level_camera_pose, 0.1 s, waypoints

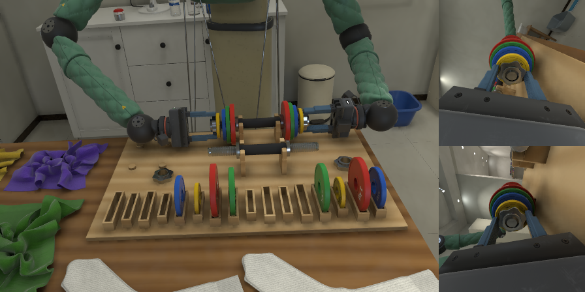R -58 538 959, 100 0 -3, -1 94 -33, 55. L 214 538 956, -100 1 2, 1 99 16, 55. Camera 613, -4 54 84, 100 7 0
R486634490600500497499594467055 L554634489400501502501599516055

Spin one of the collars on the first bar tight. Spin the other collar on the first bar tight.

R485634490600500498500600494043 L553634489400500502500599489043
